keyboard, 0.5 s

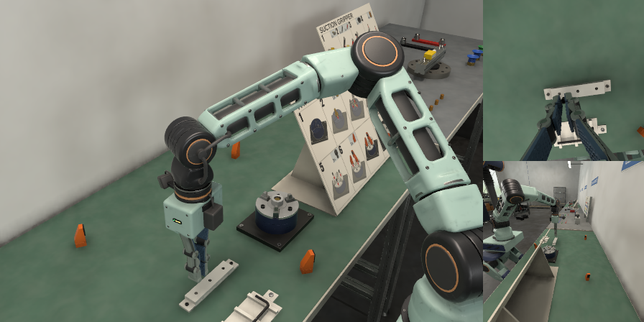R -83 651 631, -1 100 0, 51 1 86, 8. Base. Camera 1573, 0 54 84, 100 0 0

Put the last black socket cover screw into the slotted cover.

> d53 r33 w76 q51 x8
